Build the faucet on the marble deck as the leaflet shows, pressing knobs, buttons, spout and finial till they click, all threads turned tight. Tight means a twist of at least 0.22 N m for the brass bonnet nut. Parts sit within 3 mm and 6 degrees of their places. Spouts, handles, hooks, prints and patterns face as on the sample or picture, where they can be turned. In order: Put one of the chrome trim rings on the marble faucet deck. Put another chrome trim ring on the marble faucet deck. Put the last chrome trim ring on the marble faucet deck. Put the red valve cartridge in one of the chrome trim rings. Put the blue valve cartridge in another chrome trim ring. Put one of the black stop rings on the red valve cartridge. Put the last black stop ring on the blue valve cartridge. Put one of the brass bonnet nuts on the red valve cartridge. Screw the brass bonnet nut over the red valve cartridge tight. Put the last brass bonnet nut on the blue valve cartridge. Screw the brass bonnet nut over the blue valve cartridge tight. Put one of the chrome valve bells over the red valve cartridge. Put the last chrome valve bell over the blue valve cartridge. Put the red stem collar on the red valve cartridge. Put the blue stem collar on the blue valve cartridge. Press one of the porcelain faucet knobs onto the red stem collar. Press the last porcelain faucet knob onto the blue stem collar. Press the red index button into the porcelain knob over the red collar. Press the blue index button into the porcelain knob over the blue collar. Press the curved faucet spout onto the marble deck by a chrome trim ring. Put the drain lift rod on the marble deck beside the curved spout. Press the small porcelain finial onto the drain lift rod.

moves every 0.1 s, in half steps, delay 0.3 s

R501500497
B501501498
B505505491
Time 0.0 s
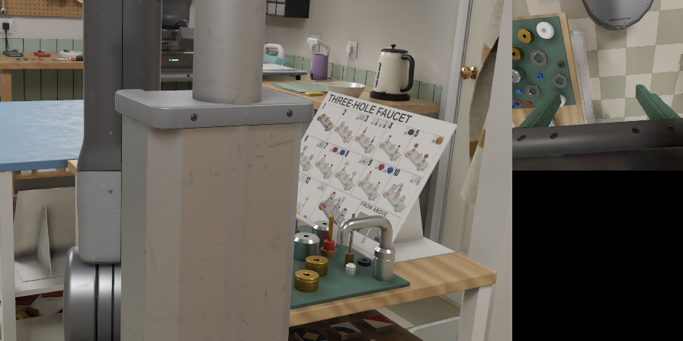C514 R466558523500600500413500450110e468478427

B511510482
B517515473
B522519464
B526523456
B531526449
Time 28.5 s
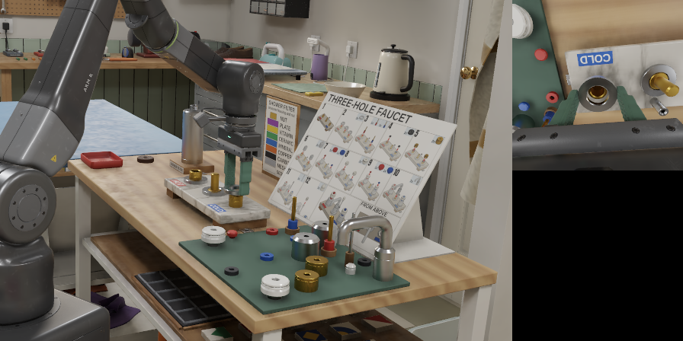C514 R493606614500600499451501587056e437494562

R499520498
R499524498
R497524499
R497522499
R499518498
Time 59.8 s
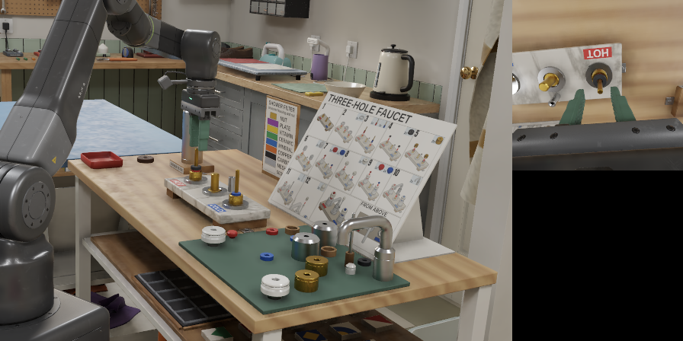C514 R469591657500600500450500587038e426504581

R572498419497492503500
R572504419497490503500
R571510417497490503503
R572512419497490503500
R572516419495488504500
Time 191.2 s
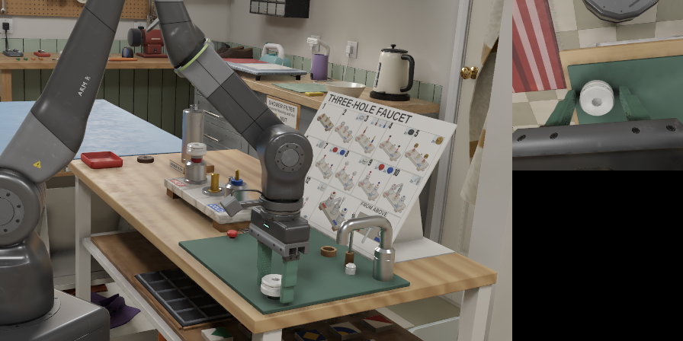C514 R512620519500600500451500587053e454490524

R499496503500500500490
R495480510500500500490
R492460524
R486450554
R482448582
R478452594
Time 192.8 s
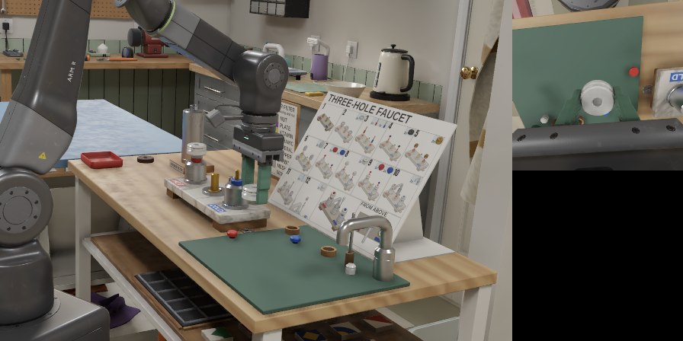C514 R502595571500600499451500587045e434484537

R477478603
R477482603
R478490596
R483502573
R490510547
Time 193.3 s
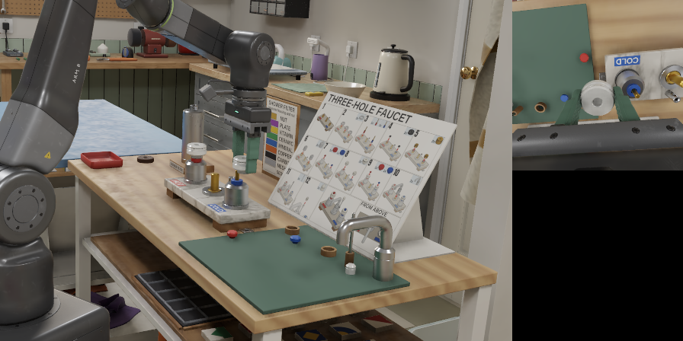C514 R496589600500600499451500587045e432487547

R495508521
hold
hold
hold
hold
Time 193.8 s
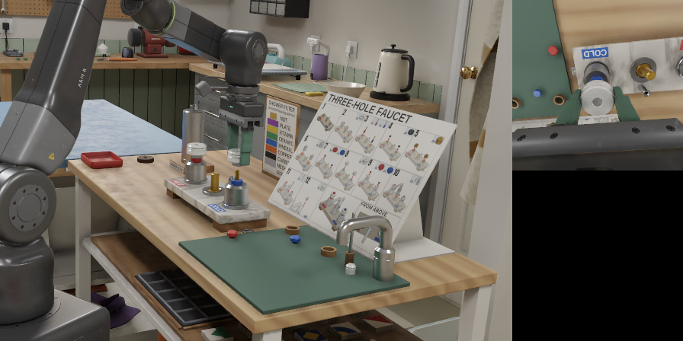C514 R493590614500600500451500587045e433491557

hold
R499498496
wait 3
R499502498
R499506498
R499514498
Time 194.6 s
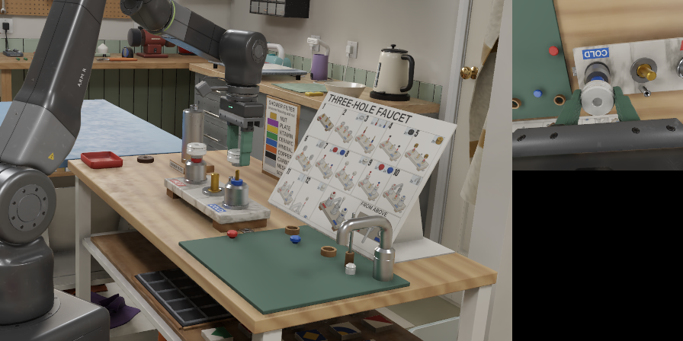C514 R493590614500600500451500587045e433491556

R497520499
R497522499
R499522498
R499520498
R499518498
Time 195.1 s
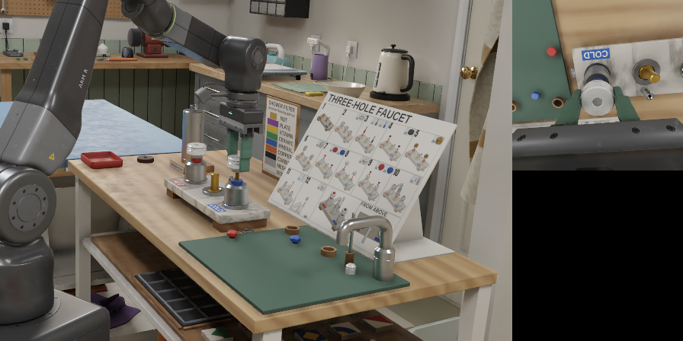C514 R493594614499600500451500587045e434491557

R497514499
R497518499
R497526499500500500500
R499530498
hold
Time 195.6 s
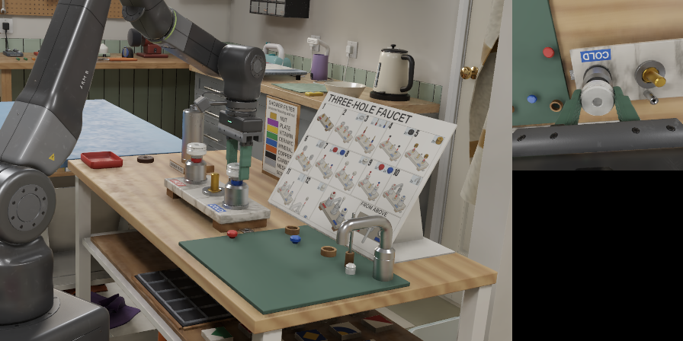C514 R493598614500600500451500587045e435492559

R499526498
R499512498
R497502499
R497498499
hold
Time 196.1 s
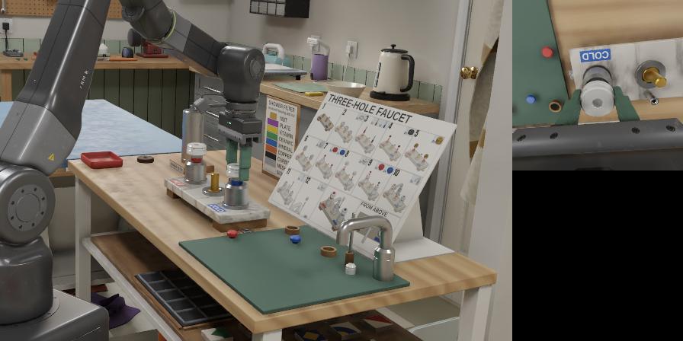C514 R493598614501600501451500587045e435492559

hold
R499496498
hold
hold
R499496498500498500515
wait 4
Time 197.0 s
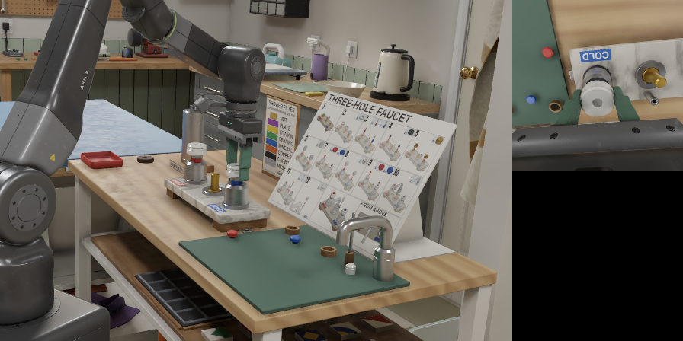C514 R493598614500600500451500587045e435492559

hold
R497486499
R497460497
R498436484500500500497
R499422462
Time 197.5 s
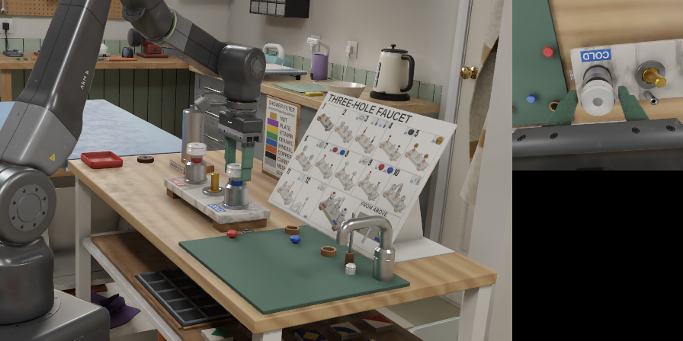C514 R493598614500600500450500587060e435492559

R499448441
R498504420
R498556415498500501481
R500580425
R499592441
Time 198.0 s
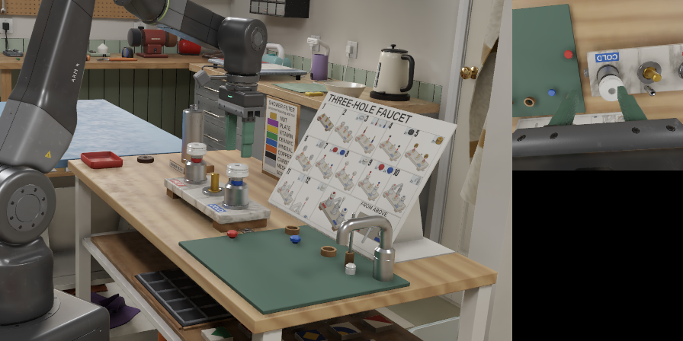C514 R493584604500600500450500587057e430487550

R499598451
R498588467
R497566482
R497540493
R499516496
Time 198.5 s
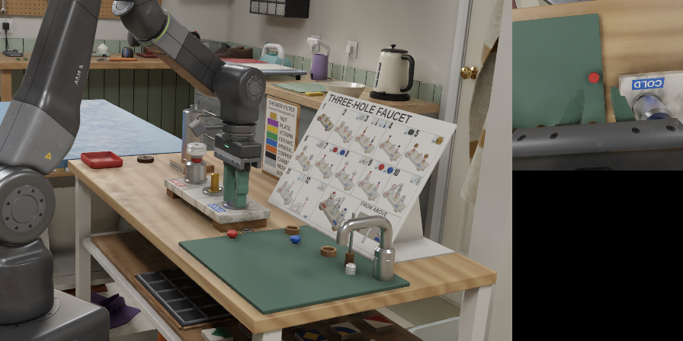C514 R493608587499600500450500587038e434488548

hold
hold
R498498501
hold
hold
R498500501
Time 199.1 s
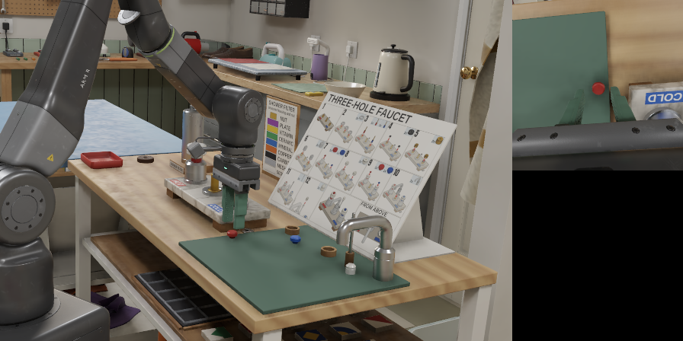C514 R493615586500600499450500587038e438490551

hold
hold
hold
R499508498
R497520499
R497522499
